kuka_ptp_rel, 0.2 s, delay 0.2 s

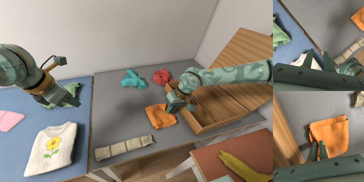R joints 110 61 -124 113 -104 64 -153, 439 -268 29, 0 22 -98, -6 97 22, 8. L joints 116 48 -102 120 113 -79 42, 481 145 184, 22 -24 -94, -78 -62 -3, 29. Torso joints 269. Base. Head -14 46. Camera 173 -20 505, 68 -17 -72, -25 -97 0

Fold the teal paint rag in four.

R: PTP_REL {A1 1.02, A2 0.44, A3 -0.05, A4 0.23, A5 -0.06, A6 1.33, A7 -0.17}
R: GRIP(19.3)
